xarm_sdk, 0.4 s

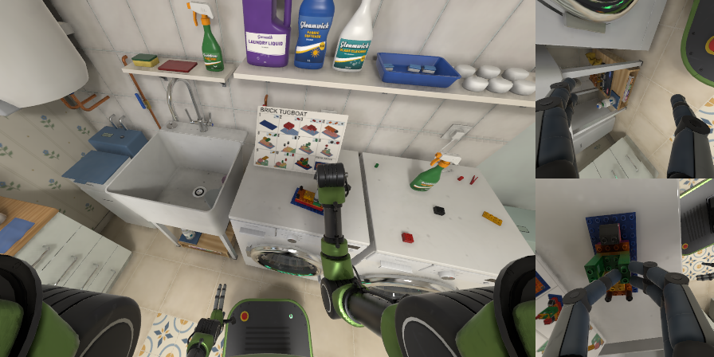R 528 -215 949, 3 -1 -100, -91 41 -3, 9, tips 0 -13 145, 12 13 145, -12 13 145. L 202 220 512, 72 0 -69, -69 0 -72, 126, tips 0 75 145, 12 -74 147, -12 -74 147. Base. Head 0 52. Camera 107 0 1595, 62 0 -78, 0 -100 0
right.set_servo_cartesian([527.7, -214.7, 948.9, -178.1, 0.5, -114.2])
right.set_gripper_position(62)
right.move_thumb(0.0, -13.2, 145.3)
right.move_index(11.5, 13.2, 144.9)
right.move_middle(-11.5, 13.1, 145.5)
left.set_servo_cartesian([202.2, 220.1, 511.7, -134.0, 0.1, -90.0])
left.set_gripper_position(850)
left.move_thumb(0.0, 75.1, 145.5)
left.move_index(11.5, -74.1, 146.5)
left.move_middle(-11.5, -74.1, 146.5)
base.move(0.0, 0.0, 0.0)
head.move(0.1, 51.5)

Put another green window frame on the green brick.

right.set_servo_cartesian([527.1, -214.5, 937.0, -177.9, 0.6, -114.2])
right.set_gripper_position(0)
right.move_thumb(0.0, 11.6, 132.5)
right.move_index(11.5, -7.0, 135.8)
right.move_middle(-11.5, -8.2, 135.2)
left.set_servo_cartesian([201.9, 220.1, 511.7, -134.0, 0.1, -90.0])
